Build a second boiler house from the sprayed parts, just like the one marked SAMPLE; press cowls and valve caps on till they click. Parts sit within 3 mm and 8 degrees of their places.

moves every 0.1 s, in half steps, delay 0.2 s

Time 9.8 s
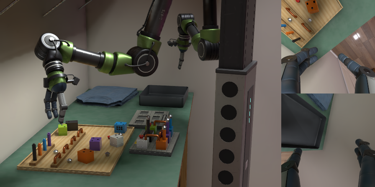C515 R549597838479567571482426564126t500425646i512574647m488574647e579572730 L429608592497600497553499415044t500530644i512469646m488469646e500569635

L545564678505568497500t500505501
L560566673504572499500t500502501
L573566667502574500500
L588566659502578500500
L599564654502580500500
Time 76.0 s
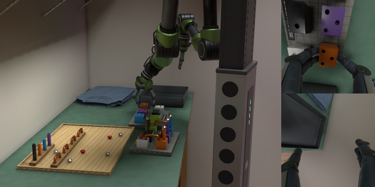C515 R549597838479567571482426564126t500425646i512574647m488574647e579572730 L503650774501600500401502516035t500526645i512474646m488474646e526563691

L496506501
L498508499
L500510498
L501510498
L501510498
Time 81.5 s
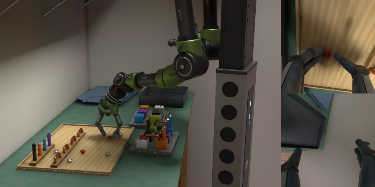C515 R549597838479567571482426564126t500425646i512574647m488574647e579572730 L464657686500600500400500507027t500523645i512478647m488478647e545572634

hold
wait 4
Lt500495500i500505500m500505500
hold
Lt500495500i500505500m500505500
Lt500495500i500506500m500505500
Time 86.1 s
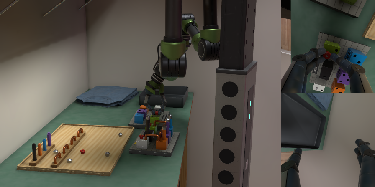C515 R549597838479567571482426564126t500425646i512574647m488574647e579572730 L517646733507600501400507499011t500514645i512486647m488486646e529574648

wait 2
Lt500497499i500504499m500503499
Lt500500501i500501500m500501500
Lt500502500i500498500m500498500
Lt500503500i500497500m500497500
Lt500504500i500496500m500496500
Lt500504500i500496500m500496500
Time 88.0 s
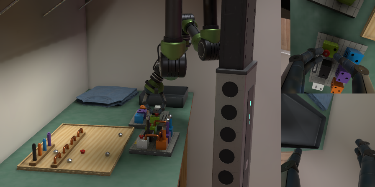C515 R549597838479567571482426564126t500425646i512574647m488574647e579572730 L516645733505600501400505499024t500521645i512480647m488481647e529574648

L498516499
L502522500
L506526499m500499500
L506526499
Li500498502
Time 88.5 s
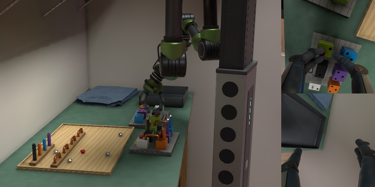C515 R549597838479567571482426564126t500425646i512574647m488574647e579572730 L513645733500600500400500499023t500521646i512481646m488481646e529574648

L500522498i500496503m500495503
Li500494504
Li500493504m500493504
Li500492505m500492505
Li500492505m500491505
L497516497i500491505m500490505
L495508497i500490505m500490505
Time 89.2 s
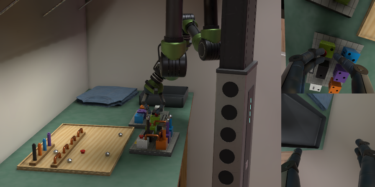C515 R550597838479567571482425564126t500425646i512574647m488574647e579572730 L514646733501600500400501499020t500521646i512484644m488484644e529574649

L493496496i500490505m500489505
L490482492i500490504m500489504
L475470482499496502500i500491503
L449464463500492502500
L415466441500488502500t500502499i500501498m500501498
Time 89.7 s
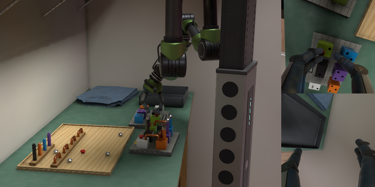C515 R549597838479567571482426564126t500425646i512574647m488574647e579572730 L513644733501600500400501499026t500521646i512478648m488478648e529574648

L384480416500484502500i500505497m500505497
L364496394500482502500t500502500
L355506382500480502500
L356510371500478502500
L360514362499478502500m500501500
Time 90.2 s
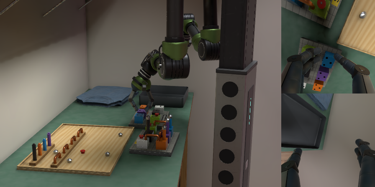C515 R549597838479567571482426564126t500425646i512574647m488574647e579572730 L497640722501600500400501491029t500523645i512477647m488476647e531574640

L366514354499478502500
L373516348499478502500
L380514343499478502500
L387514339499478502500
L394514333499478502500
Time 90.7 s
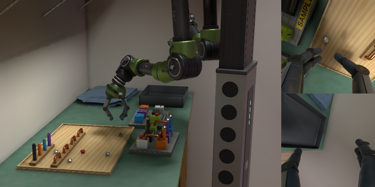C515 R549597838479567571482426564126t500425646i512574647m488574647e579572730 L470642696501600500403501477029t500523646i512477647m488478647e540573634

L401514327499478504500
L411514329499478504500
L424520338499480502500
L443528364499484502500
L461538403
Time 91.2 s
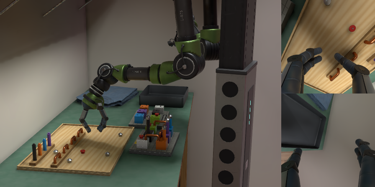C515 R549597838479567571482426564126t500425646i512574647m488574647e579572730 L449645665501600501407501463029t500523646i512477647m488478647e544573641

L479538441499494502500
hold
hold
hold
hold
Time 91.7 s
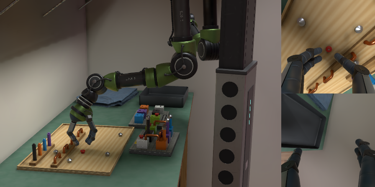C515 R549597838479567571482426564126t500425646i512574647m488574647e579572730 L441651646500600501410501456029t500523646i512477647m488478647e540573646

hold
L500512498498498500500
L500524498
L500534498
L500536498
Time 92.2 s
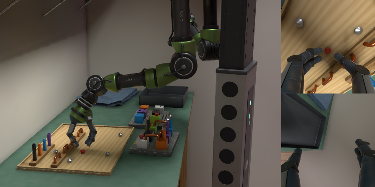C515 R549597838479567571482426564126t500425646i512574647m488574647e579572730 L441652646500600500410500456029t500523646i512477647m488478647e540573646

L502532500
L502524500
L502516500
hold
hold
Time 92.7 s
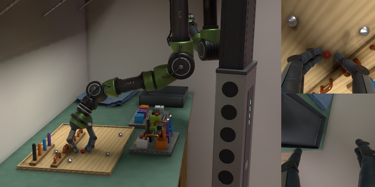C515 R549597838479567571482426564126t500425646i512574647m488574647e579572730 L441659646500600500411500455029t500523646i512477647m488478647e537574646

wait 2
Lt500495500i500505500m500505500
hold
Lt500495500i500505500m500505500
Lt500495500i500505500m500505500
Lt500495500i500505500m500505500
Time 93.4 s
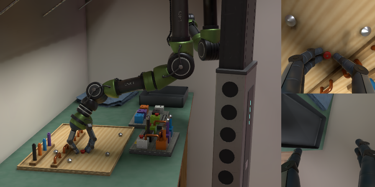C515 R549597838479567571482426564126t500425646i512574647m488574647e579572730 L440659646500600500411500455023t500520646i512480647m488481647e537574646

Lt500498499i500501499m500502499
Lt500494498i500504499m500504499
Lt500492497i500506498m500506498
L502492501t500491497i500507498
L503476505m500506498
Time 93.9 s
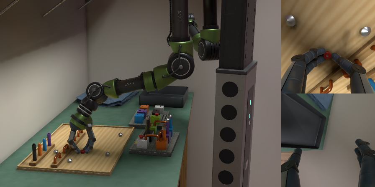C515 R549597838479567571482426564126t500425646i512574647m488574647e579572730 L440659646500600500411500455014t500516645i512485646m488485646e537574646

L506464525m500506498
L512456555500502500500m500507498
L524460593
L533470632500504498500
L544478658
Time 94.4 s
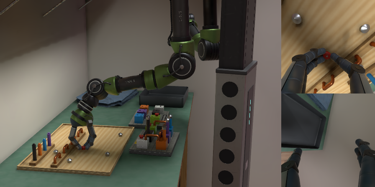C515 R549597838479567571482426564126t500425646i512574647m488574647e579572730 L441655649500600499411500455011t500514645i512486646m488486646e539574645

L554482672501504498500
L561480676
L569478676503504497500
L577478674
L585476672503504497500
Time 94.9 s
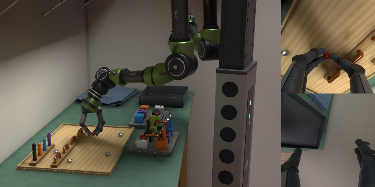C515 R549597838479567571482426564126t500425646i512574647m488574647e579572730 L449650677500600499410500457011t500514645i512486646m488486646e536574642

L592476669
L597474665503504497500
L605474661
L610474658
L617476652501504496500
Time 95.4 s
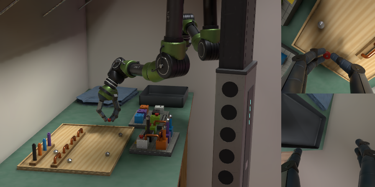C515 R549597838479567571482426564126t500425646i512574647m488574647e579572730 L464646710501600500409501459011t500514645i512486646m488486646e528574648

L622476649
L629478643501504496500
L634478639
L641480632503504497500
L645482626
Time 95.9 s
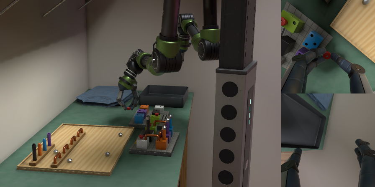C515 R549597838479567571482426564126t500425646i512574647m488574647e579572730 L486642740502600500408502462011t500514645i512486646m488486646e524572665

L643492617501504498500
L636504604t500494498i500507497
L613518579501502498500
L581530552
L548532527
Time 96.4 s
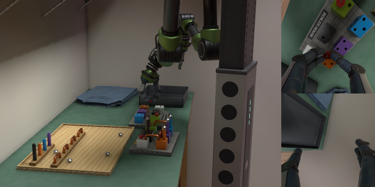C515 R549597838479567571482426564126t500425646i512574647m488574647e579572730 L510639763502600501407503463011t500514645i512486646m488486646e529565686

L523522511
hold
hold
hold
hold
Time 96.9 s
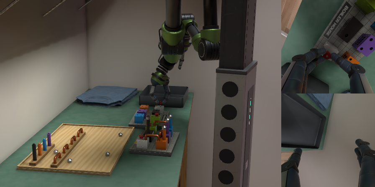C515 R549597839479567571482426564126t500425646i512574647m488574647e579572730 L523644772503600501407503464011t500514645i512487646m488486646e533560696

L500502500495500495500
L500502500490500492500
L500504500490500492500
L500506498
L500510498
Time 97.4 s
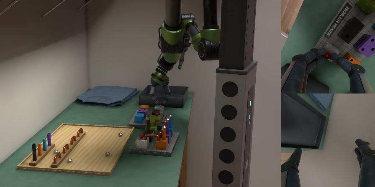C515 R549597838479567571482426564126t500425646i512574647m488574647e579572730 L524645772506600498407505464011t500514645i512487646m488486646e532559697

L500510498
L501512498
L501512498
hold
hold
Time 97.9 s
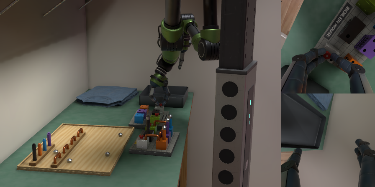C515 R549597838479567571482426564126t500425646i512574647m488574647e579572730 L523647772507600496407505464011t500514645i512487646m488486646e532557701

hold
hold
Lt500495498i500504498m500505498
Lt500498500i500501500m500502500
Lt500501500i500499500m500499500
Lt500502500i500498500m500498500
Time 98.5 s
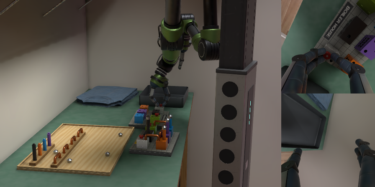C515 R549597838479567571482426564126t500425646i512574647m488574647e579572730 L523648772507600496407505464011t500514645i512486646m488487646e532556701

Lt500504500i500497500m500497500
Lt500505500i500496500m500496500
hold
Lt500504501i500499500
L499498496t500504501
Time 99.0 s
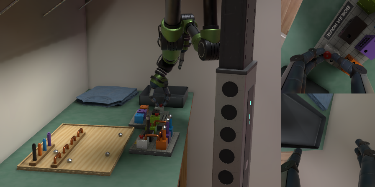C515 R549597838479567571482426564126t500425646i512574647m488574647e579572730 L524648772507600496407505464018t500517645i512482646m488483647e532556701

L499486494
L494476493
L485472489504500507500t500501500m500499500
L478478485508500515500i500499500
L480490486508500515500
L489500490
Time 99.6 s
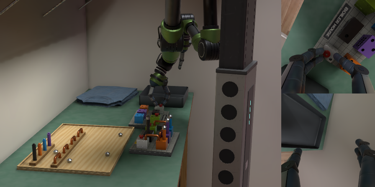C515 R549597839479567571482426564126t500425646i512574647m488574647e579572730 L523645772507600497407505464023t500521645i512482646m488481647e532558699

L497512495i500499501
L501520498
L504522499
L504526499
Li500497501m500497501
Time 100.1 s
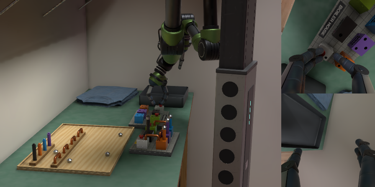C515 R549597838479567571482426564126t500425646i512574647m488574647e579572730 L520645770501600500407501464023t500521645i512481646m488481646e532560695

Li500495502
L497522497i500493503m500494503
Li500492504m500493504
L497520495499500502500i500491504m500491504
Li500490505m500490505
L497518495i500489505
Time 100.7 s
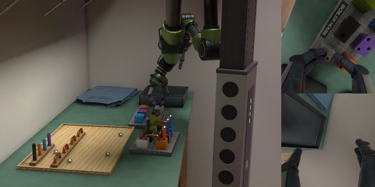C515 R550597838479567572482425564126t500425646i512574647m488574647e579572730 L521646771501600501407501464020t500521645i512485644m488485644e532559697

L495510495i500488506m500489506
L494502493i500488506m500488506
L492490492i500488505
L489478488i500488504m500489504
L475468473500504500500
L451460453500508498500t500499500i500499500m500498500
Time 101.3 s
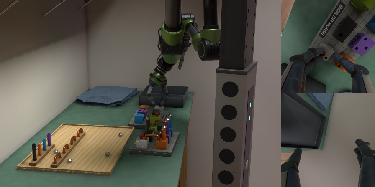C515 R549597838479567571482426564126t500425646i512574647m488574647e579572730 L520645770501600500407501464023t500521645i512481647m488481647e532561695

L421468425501514496500i500507497m500506497
L396480400502518493500i500509497m500508497
L378492386502522493500i500507498m500507498
L369498381502522493500i500504499m500504499
L366500379502522493500
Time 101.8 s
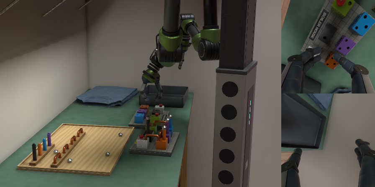C515 R549597839479567571482426564126t500425646i512574647m488574647e579572730 L510639762503600500405503470026t500520645i512477648m488477648e528567681

L366502377502522491500
L366502377502524491500
L365502375502524493500
L365502375500524494500
L365502375500524494500
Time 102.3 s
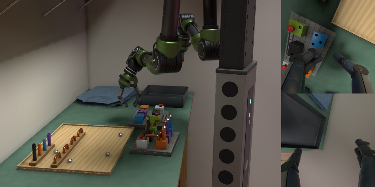C515 R549597838479567571482426564126t500425646i512574647m488574647e579572730 L484639739510600501402510485023t500520645i512481647m488481647e525573660

L366502377500524494500
L366504377500522494500
L366502377500522494500
L366504379500522494500
L377510389499522494500
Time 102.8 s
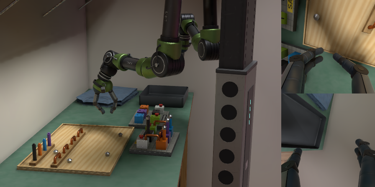C515 R549597838479567571482426564126t500425646i512574647m488574647e579572730 L460640718515599500401515499023t500520645i512481647m488481647e524574652

L391520404499520494500
L422532427
L451536453500508498500
L475528475
hold
